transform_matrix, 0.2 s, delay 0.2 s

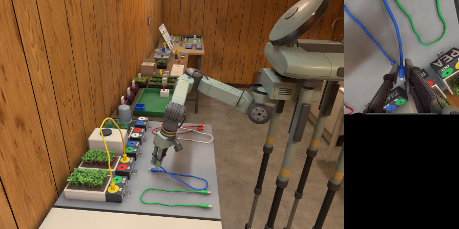R 684 274 77, 27 0 -96, 62 77 17, 14. Base. Camera 560 1157 751, 7 -89 -45, -100 -9 2
matrix: -0.739 0.620 0.265 0.684 0.643 0.766 0.002 0.274 -0.202 0.172 -0.964 0.077; gripper: 0.014
base: 0.000 0.000 0.000

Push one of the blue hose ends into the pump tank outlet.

matrix: -0.237 0.909 0.342 0.695 0.967 0.254 -0.004 0.247 -0.090 0.330 -0.940 0.085; gripper: 0.000
